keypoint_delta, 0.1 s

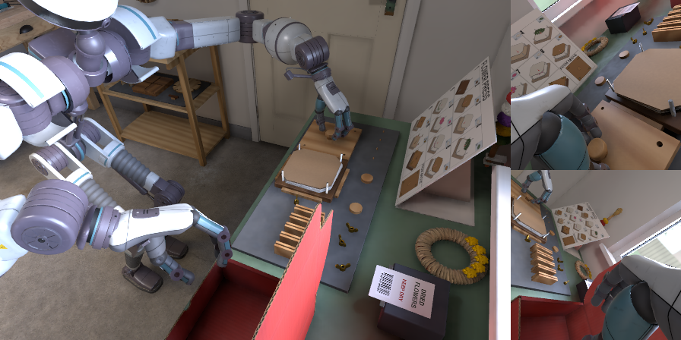R -133 531 344, 42 88 -22, 86 -31 42, 46, tips 22 25 153, 30 92 154, 6 91 154. L 195 685 928, -1 100 0, -63 0 78, 39, tips 22 -27 153, 30 -86 155, 6 -86 154. Base. Camera 740, -5 67 74, 100 7 0

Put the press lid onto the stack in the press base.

R500500500496502498504499502t500500500i500501500m500500500 L500500500505500494495500507t500495500i500505500m500505500 B500500500
